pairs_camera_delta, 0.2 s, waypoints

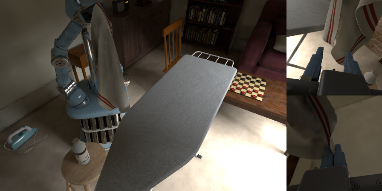R -165 -341 692, 59 16 -79, 68 -63 38, 6. L -172 -96 1021, 35 80 -48, -93 25 -26, 45. Camera 1521, 0 -76 -65

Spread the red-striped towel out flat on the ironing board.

R: position x=-1 y=+0 z=+0 rotation rx=+0.2 ry=+0.3 rz=-0.3 grip=-6 | L: position x=+0 y=+36 z=-7 rotation rx=-2.0 ry=-3.1 rz=-4.0
